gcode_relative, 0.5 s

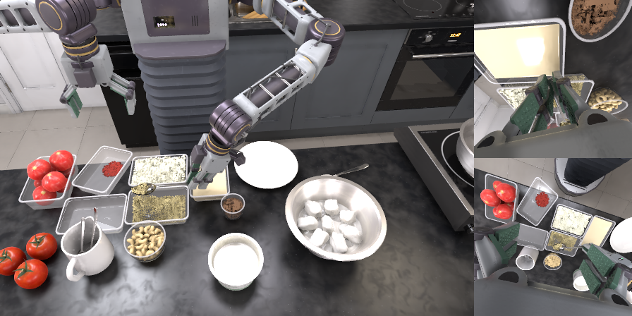R 564 -157 292, 0 0 -100, 0 100 0, 112. L 627 38 82, -4 -40 -92, 98 18 -12, 11. Camera 1179 84 761, -68 8 -73, 10 99 1

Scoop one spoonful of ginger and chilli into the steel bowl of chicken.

T1 G91 G1 X0.0 Y0.3 Z0.0 A0.0 B0.0 C0.0 S112.0
T2 G91 G1 X0.9 Y0.5 Z1.4 A-1.8 B-0.7 C0.0 S0.0
